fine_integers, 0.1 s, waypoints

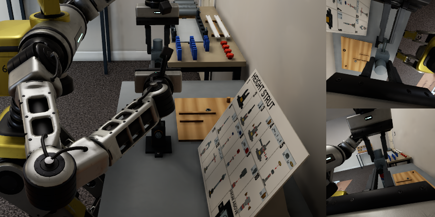R 322 -70 291, 1 100 0, 100 -1 0, 16. L 323 -5 315, 0 0 -100, -100 1 0, 35. Base. Camera 308 -1038 669, 3 89 -46, 100 -3 0
32216,-6981,29133,-12153,-12048,-12164,1583,32343,-523,31479,-22082,22301,1,3538,0,0,0

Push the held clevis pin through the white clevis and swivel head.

32270,-6453,29135,-12199,-12033,-12173,22,32325,-493,31450,-22077,22299,18,22,-64,1,0
